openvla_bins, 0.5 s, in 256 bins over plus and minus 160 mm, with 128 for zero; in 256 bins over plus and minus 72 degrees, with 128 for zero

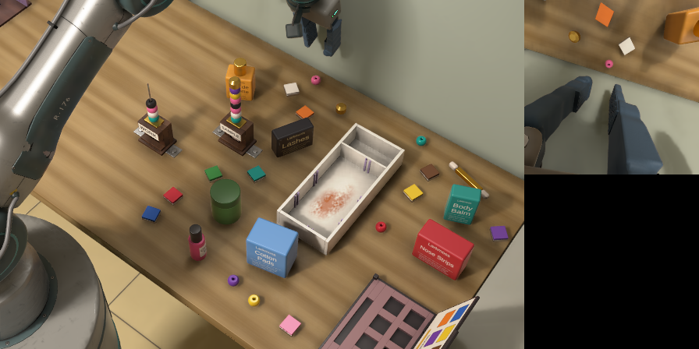R 97 -258 1509, 15 40 91, -81 -48 35, 32. Base. Camera 1176, 0 -59 -81

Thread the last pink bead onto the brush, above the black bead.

131 149 159 128 128 128 90 128 128 128
